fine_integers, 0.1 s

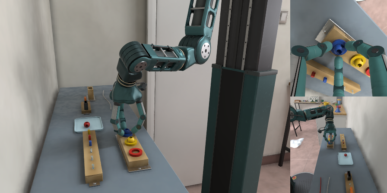R 401 17 45, 0 0 -100, 5 100 0, 30, tips 0 -23 152, 20 12 152, -20 12 152. Camera 669 640 347, -45 -85 -28, -88 47 1
40148,1742,4548,777,31394,19,2990,0,-2292,15218,2033,1174,15239,-2023,1168,15241

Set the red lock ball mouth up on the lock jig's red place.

40151,1744,4992,778,31393,20,3059,0,-2324,15228,2100,1181,15210,-2054,1197,15241
